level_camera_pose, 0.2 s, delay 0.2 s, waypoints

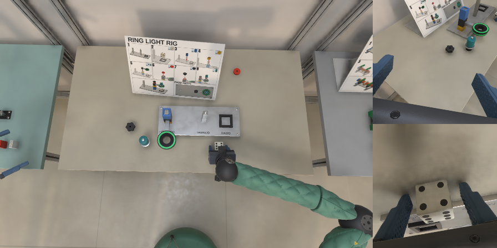R 158 1087 166, -2 84 54, -100 -1 -2, 66. L -562 765 114, 67 50 55, 50 24 -83, 110. Base. Camera 1106, 1 97 25, 100 -1 0
R540772291498584554400499498066 L360691279567550555550524417110 B500500500

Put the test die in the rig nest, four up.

R540772291499584554400500498026 L360691279567550555550525417110
